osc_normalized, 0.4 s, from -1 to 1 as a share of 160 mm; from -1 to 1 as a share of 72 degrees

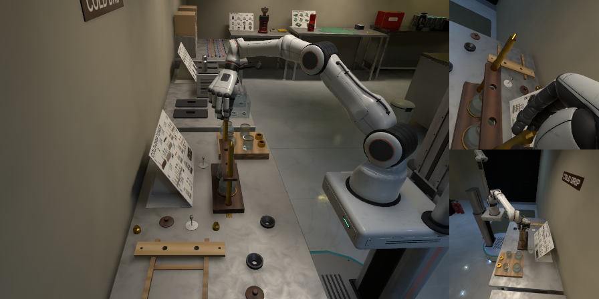R 525 -447 307, 0 0 -100, 48 88 0, 13, tips 22 50 176, 33 84 177, 8 85 177, -14 57 90, -30 56 81. Base. Camera 618 702 840, -7 -85 -53, -100 6 3

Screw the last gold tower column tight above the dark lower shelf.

[-0.003, 0.011, -0.001, 0.003, 0.000, -0.418, 1.00, 0.010, 0.120, -0.054, -0.009, -0.059, -0.026, 0.002, -0.055, -0.029, 0.001, 0.007, -0.034, -0.002, 0.011, -0.028, 0.000, 0.000, 0.000]
